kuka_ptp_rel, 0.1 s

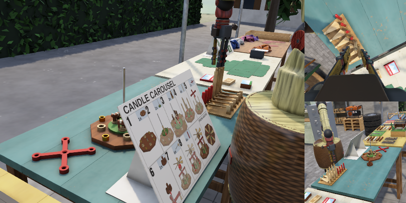R joints 71 13 43 74 -1 51 -110, 227 -572 209, -1 0 -100, 63 -78 -1, 36. Torso joints 319. Base. Camera 352 740 500, 13 -92 -38, -99 -16 5

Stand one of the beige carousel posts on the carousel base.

PTP_REL {A1 0.05, A2 0.86, A3 0.43, A4 -0.23, A5 -0.01, A6 -1.05, A7 -0.04}
